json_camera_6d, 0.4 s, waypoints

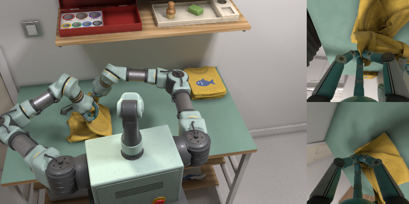R -288 -38 1545, -47 35 81, 36 91 -18, 2, tips 0 -3 146, 4 6 147, -14 7 143. L -271 66 1429, 31 56 77, -77 -33 55, 7, tips 0 20 143, 7 4 146, -7 3 147. Base. Camera 1993, 1 -71 -70
{"right": {"position": [-0.288, -0.038, 1.545], "rotation": [0.804, -0.208, 0.558, 0.364, 0.913, -0.184], "gripper": 0.002, "thumb": [0.000, -0.003, 0.146], "index": [0.004, 0.006, 0.147], "middle": [-0.014, 0.007, 0.143]}, "left": {"position": [-0.271, 0.066, 1.429], "rotation": [-0.558, 0.760, -0.332, -0.771, -0.327, 0.546], "gripper": 0.007, "thumb": [0.000, 0.020, 0.143], "index": [0.007, 0.004, 0.146], "middle": [-0.007, 0.003, 0.147]}, "base": [0.000, 0.000, 0.000]}

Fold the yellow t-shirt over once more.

{"right": {"position": [-0.325, -0.012, 1.563], "rotation": [0.807, -0.200, 0.556, 0.364, 0.910, -0.200], "gripper": 0.025, "thumb": [0.000, 0.021, 0.128], "index": [-0.026, -0.016, 0.118], "middle": [0.009, -0.005, 0.127]}, "left": {"position": [-0.309, 0.094, 1.448], "rotation": [-0.570, 0.746, -0.344, -0.782, -0.365, 0.506], "gripper": 0.029, "thumb": [0.000, 0.003, 0.134], "index": [-0.028, 0.016, 0.118], "middle": [0.028, 0.016, 0.118]}, "base": [0.000, 0.000, 0.000]}
